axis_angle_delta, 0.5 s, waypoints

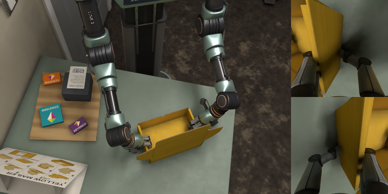R 469 -123 19, -3 38 -92, -8 92 39, 2, tips 0 -2 139, 12 17 145, -12 18 146. L 435 121 19, 7 -44 -90, -11 89 -44, 2, tips 0 3 138, 12 -17 145, -12 -16 145. Base. Camera 843 -203 1278, -43 10 -90, 20 98 1

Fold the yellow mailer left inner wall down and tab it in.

right position: -0.5 -0.1 -0.7; rotation: 0.28 0.96 0.06 0.9; gripper: 0.0; thumb: 0.0 1.7 -1.0; index: 0.0 -1.9 -0.8; middle: 0.0 -2.5 -1.0
left position: -0.6 0.9 -2.4; rotation: -0.86 0.50 0.09 2.2; gripper: 0.0; thumb: 0.0 -1.7 -0.9; index: 0.0 2.0 -0.7; middle: 0.0 2.4 -0.9
base: 0.0 0.0 0.0
